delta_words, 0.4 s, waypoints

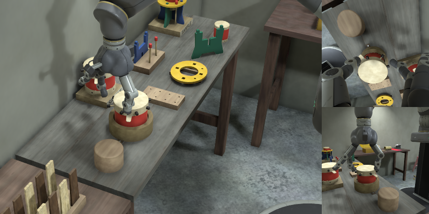R -103 889 1270, 0 100 0, -68 0 73, 82, tips 0 -54 176, 30 122 159, 0 52 178, -30 123 159. Camera 1021, 2 58 81, 100 -3 0

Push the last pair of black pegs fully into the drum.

R right 9 up 7 away 8 ccw 16 open 68t500465500i500503497m500535500r500502498
